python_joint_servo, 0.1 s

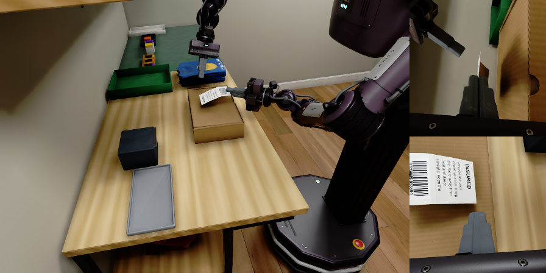R joints 104 61 -122 100 -40 16 38, 538 -220 159, 23 47 -85, 96 1 27, 0. L joints 39 10 -116 85 70 -24 -52, 442 -146 116, 85 -53 0, 0 0 -100, 0. Torso joints 775. Base. Camera 606 658 548, -6 -78 -62, -99 12 -6
right.servo_j([1.814, 1.066, -2.135, 1.748, -0.691, 0.277, 0.671])
right.gripper.move(0.000)
left.servo_j([0.686, 0.179, -2.018, 1.483, 1.227, -0.413, -0.916])
left.gripper.move(0.000)
torso.move(0.775)
base.move(0.000, 0.000, 0.000)

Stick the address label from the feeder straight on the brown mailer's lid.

right.servo_j([1.818, 1.032, -2.134, 1.740, -0.718, 0.266, 0.693])
left.servo_j([0.681, 0.177, -2.019, 1.470, 1.224, -0.407, -0.906])
